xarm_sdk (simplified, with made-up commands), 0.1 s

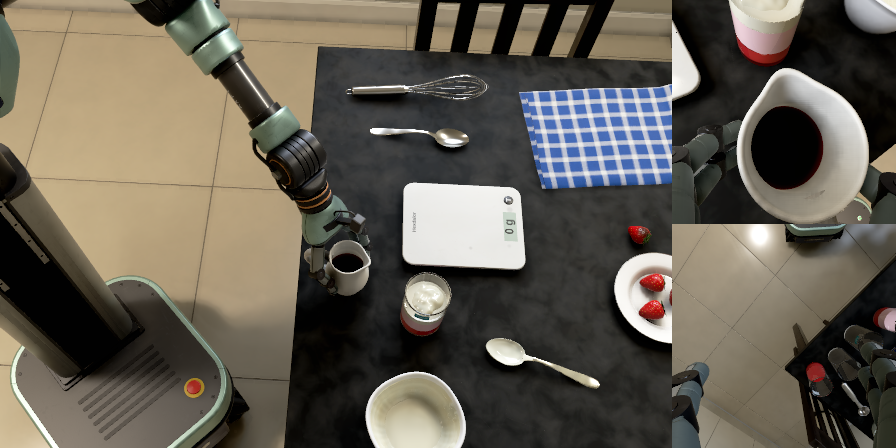R 657 -237 402, 0 0 -100, 0 100 0, 126, tips 0 -75 146, 12 74 147, -12 74 147. L 342 415 62, 52 -2 -85, 21 -97 15, 65, tips 0 42 146, 12 -40 147, -12 -40 147. Camera 699 64 1182, -34 31 -89, 67 74 0
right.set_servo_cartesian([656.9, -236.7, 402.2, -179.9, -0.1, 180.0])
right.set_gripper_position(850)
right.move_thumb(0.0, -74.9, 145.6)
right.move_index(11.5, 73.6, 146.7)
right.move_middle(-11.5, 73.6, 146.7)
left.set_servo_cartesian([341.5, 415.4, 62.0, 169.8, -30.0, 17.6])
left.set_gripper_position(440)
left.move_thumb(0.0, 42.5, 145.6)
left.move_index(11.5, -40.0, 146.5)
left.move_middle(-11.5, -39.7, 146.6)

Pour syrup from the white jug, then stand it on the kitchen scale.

right.set_servo_cartesian([656.5, -237.1, 402.3, -179.9, -0.1, 180.0])
left.set_servo_cartesian([346.4, 413.7, 96.6, 168.7, -27.0, 23.1])
left.set_gripper_position(340)
left.move_thumb(0.0, 17.7, 140.7)
left.move_index(11.5, -20.5, 143.5)
left.move_middle(-11.5, -19.1, 143.4)
